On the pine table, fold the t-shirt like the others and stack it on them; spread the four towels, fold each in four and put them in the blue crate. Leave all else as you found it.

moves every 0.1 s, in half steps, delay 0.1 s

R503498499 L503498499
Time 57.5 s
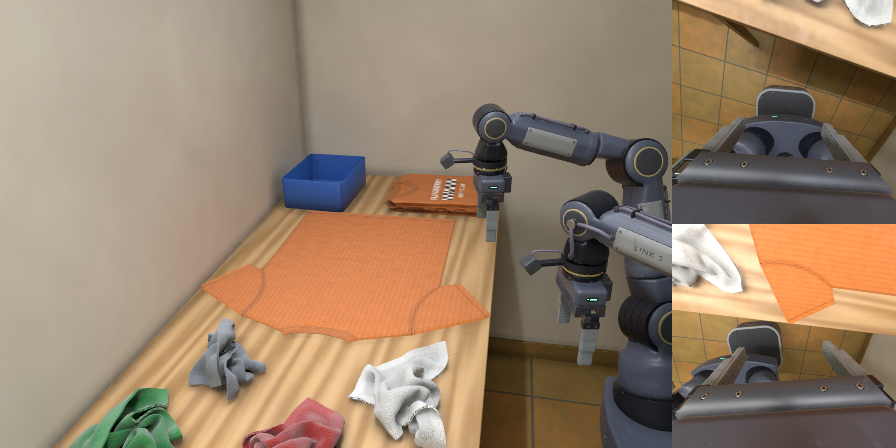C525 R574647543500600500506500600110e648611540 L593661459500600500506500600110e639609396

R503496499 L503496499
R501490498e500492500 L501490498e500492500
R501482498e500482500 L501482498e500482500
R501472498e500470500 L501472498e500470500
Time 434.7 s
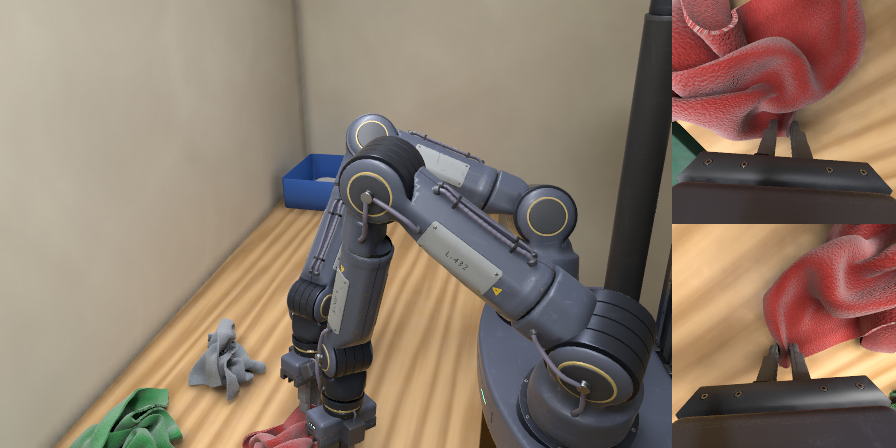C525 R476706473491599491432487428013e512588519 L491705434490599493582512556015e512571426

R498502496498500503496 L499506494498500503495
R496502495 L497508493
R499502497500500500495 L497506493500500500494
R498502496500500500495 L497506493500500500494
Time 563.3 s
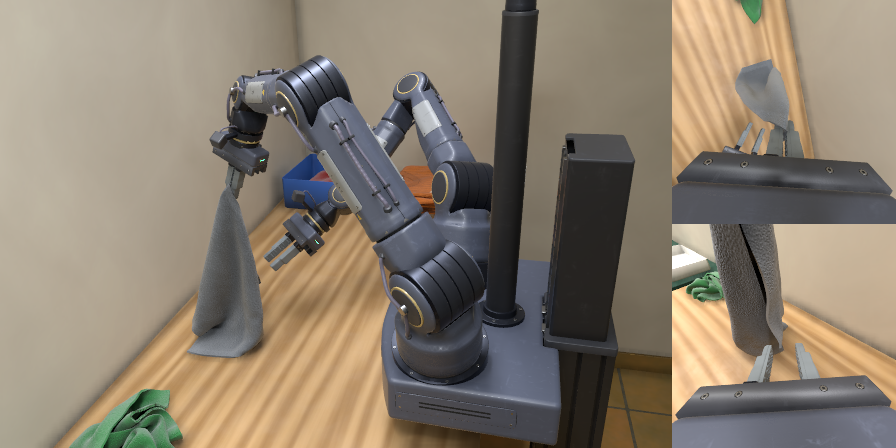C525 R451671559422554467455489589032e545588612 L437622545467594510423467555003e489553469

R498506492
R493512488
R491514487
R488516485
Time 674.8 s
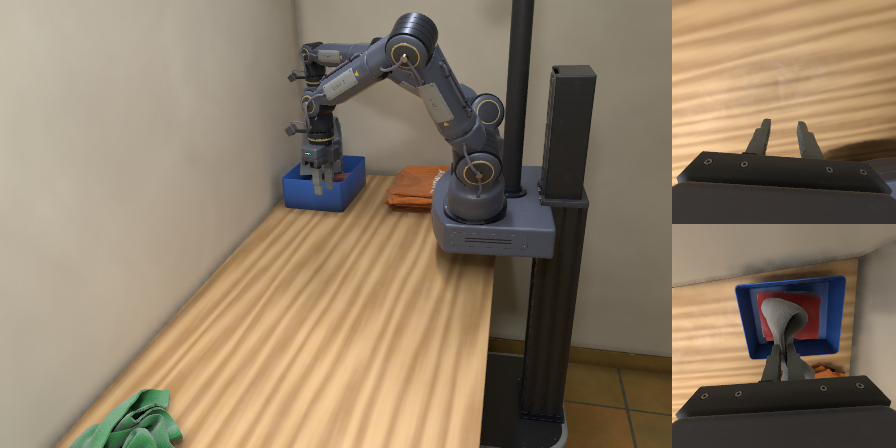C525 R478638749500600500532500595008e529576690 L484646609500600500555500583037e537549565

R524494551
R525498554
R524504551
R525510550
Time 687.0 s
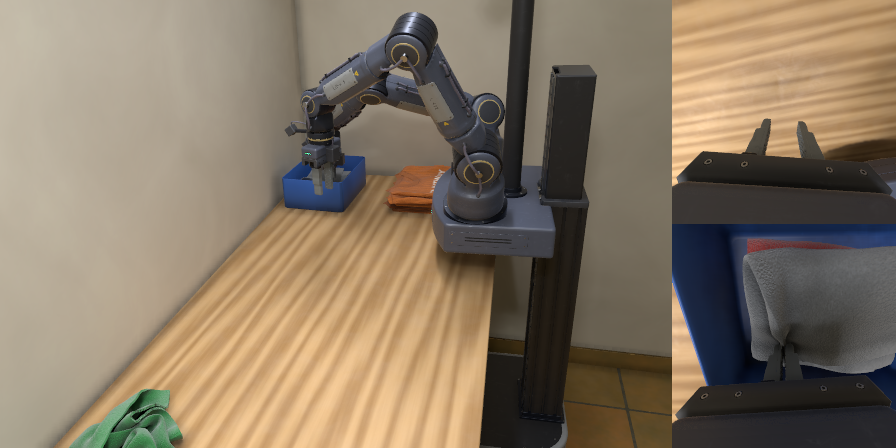C525 R486692732500600500526500596004e521593675 L484646609500600500555500583037e537549565

R495494482500510500500
R494490484500510500500
R495490485500510500500
R495492485499512502500
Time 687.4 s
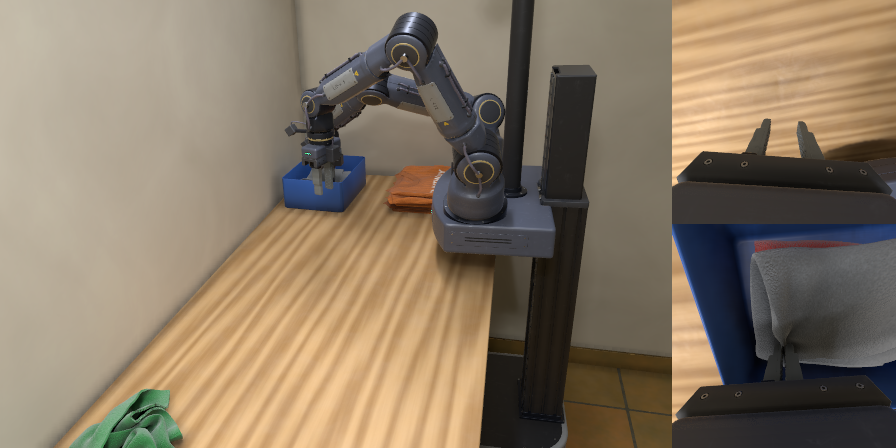C525 R484691729500600500532500595004e521593672 L484646609500600500555500583037e537549565

R494494487500512500500
R495496490500510500500
R497498491500508500500
R500500493
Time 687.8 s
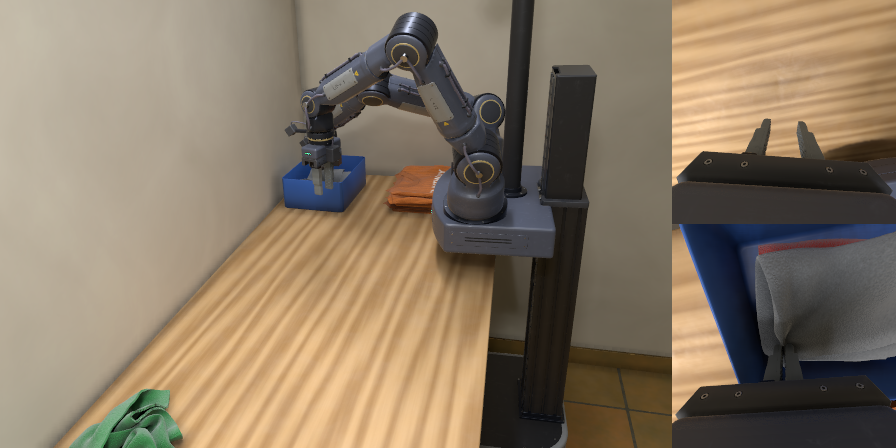C525 R483690727500600500539500592004e522593670 L484646609500600500555500583037e537549565

hold
R501498498500502500500
hold
hold
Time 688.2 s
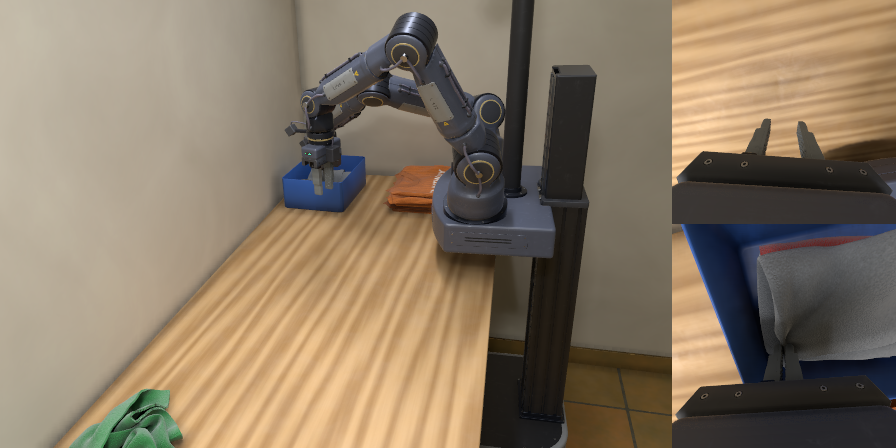C525 R483690726500600500541500591004e522593670 L484646609500600500555500583037e537549565

hold
R502500497
R500500493499500502509
R498500492
R498498492500500500510
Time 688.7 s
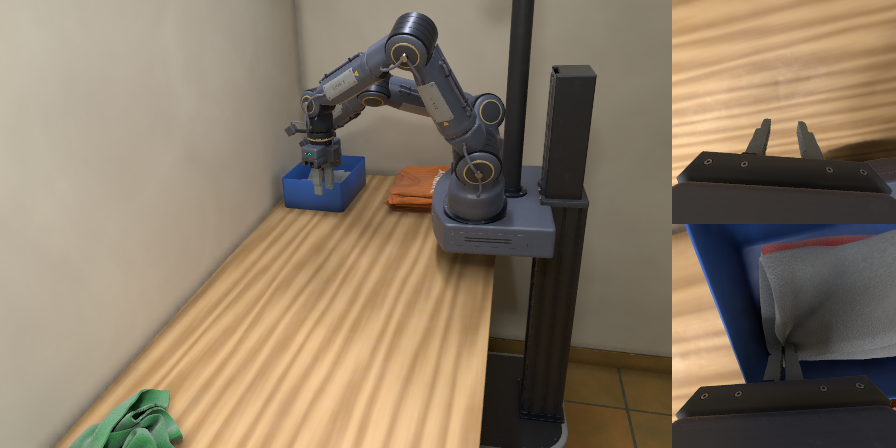C525 R482690725500600500541500591005e522593669 L484646609500600500555500583037e537549565

R499498494500500500505
R499498497
R501494498
R499490497500500500505
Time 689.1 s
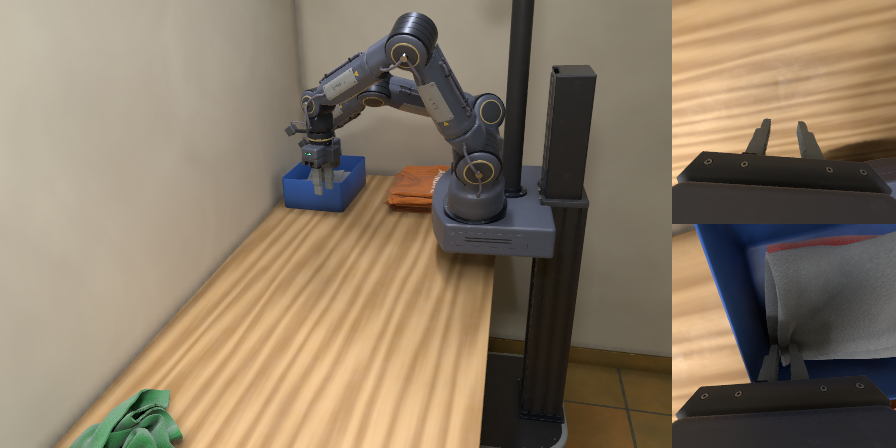C525 R482690724500600500540500591014e522593668 L484646609500600500555500583037e537549565

R501484498
R501480498500500500510
R503478499
R503478502
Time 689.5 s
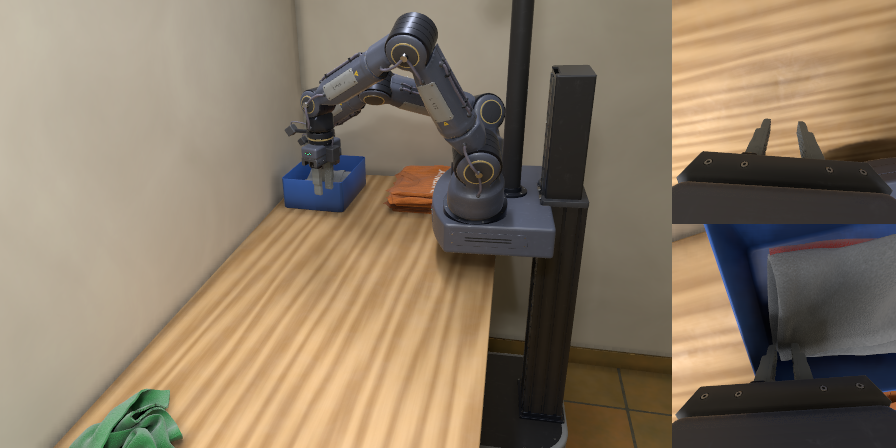C525 R482686724500600500541500591020e523591668 L484646609500600500555500583037e537549565

R502478504
R503476507
R502478508
R502480511500500500503
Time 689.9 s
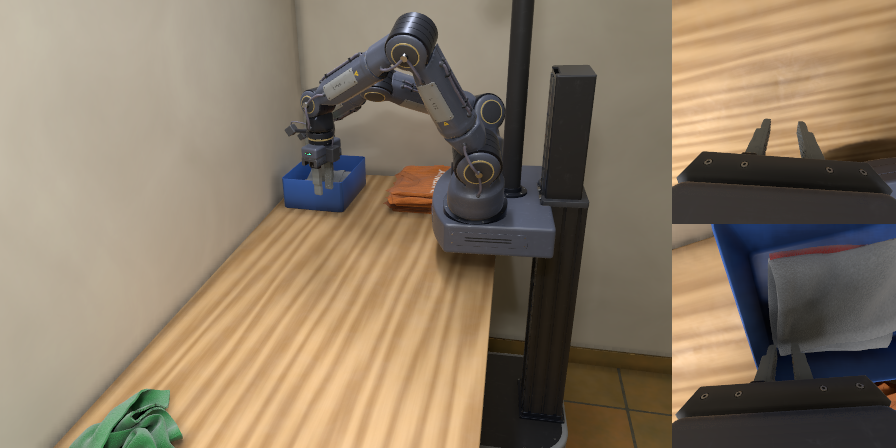C525 R482682725500600500541500591020e524589668 L484646609500600500555500583037e537549565

R503480514
R502482516
R502484516
R503488514
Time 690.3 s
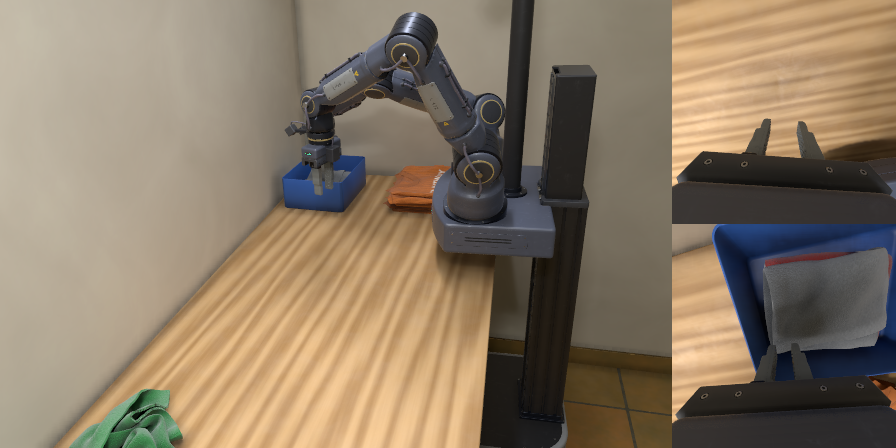C525 R482679728500600500541500591023e524587670 L484646609500600500555500583037e537549565

R503492509
R503494507
R502496504
hold
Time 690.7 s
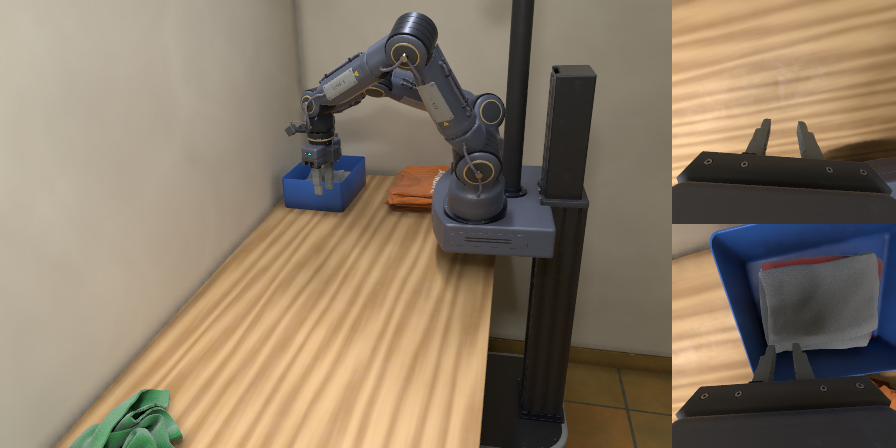C525 R482677729500600500541500591023e524587671 L484646609500600500555500583037e537549565

hold
R504500512
R508500524500498500503
R512500536
R512502544500498500505
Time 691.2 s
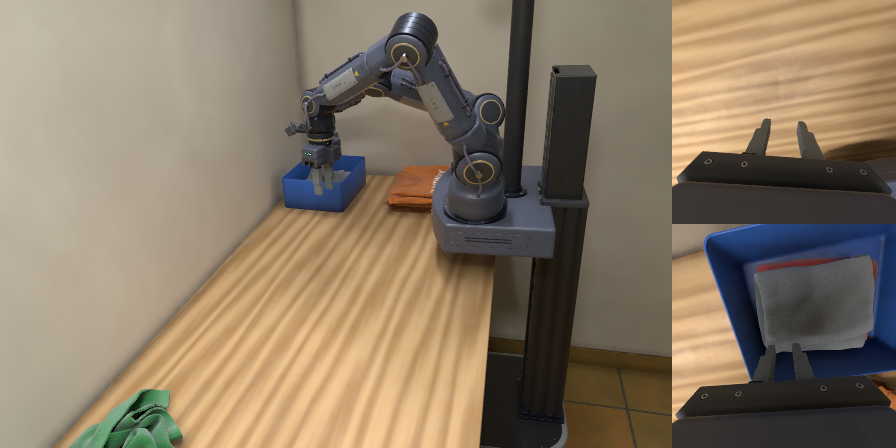C525 R483678733500600500540500592023e523587674 L484646609500600500555500583037e537549565

R516502553500498500500
R517502559500496500507
R516502560500496500500
R516504560500496500500
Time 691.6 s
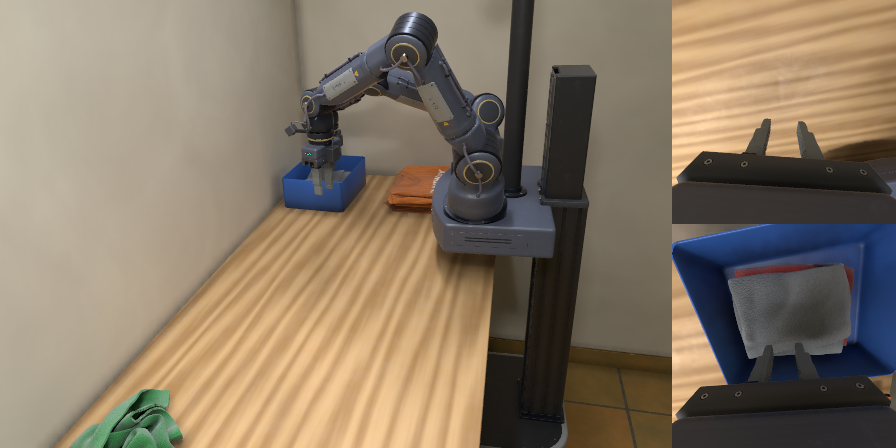C525 R486678743500600500538500593030e522588683 L484646609500600500555500583037e537549565

R518502561500496500500
R519502562500496500504
R518502561501496503500
R517502559501496503500
